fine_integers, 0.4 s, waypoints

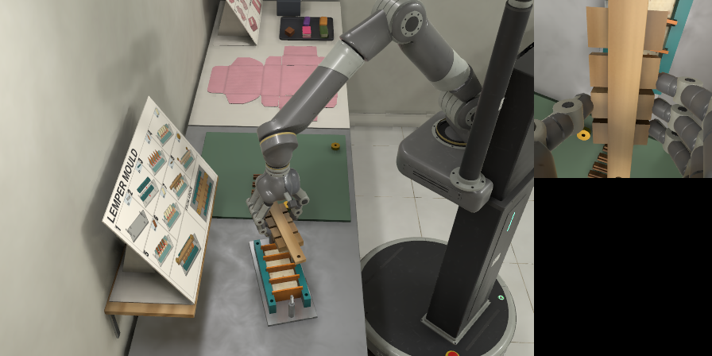R 268 533 136, 0 -1 -100, 45 89 -1, 63, tips 0 -45 176, 30 41 178, 0 41 178, -30 41 178. Base. Camera -472 1307 1269, 52 -52 -68, -72 -70 -2
26758,53327,13572,7259,30536,-137,6272,0,-4459,17565,3034,4122,17807,0,4143,17814,-3035,4142,17831,0,0,0

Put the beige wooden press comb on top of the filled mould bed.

21593,58626,11372,9301,30039,55,4797,0,-2861,17256,3034,3220,17670,0,3284,17705,-3034,3240,17712,14,5,2
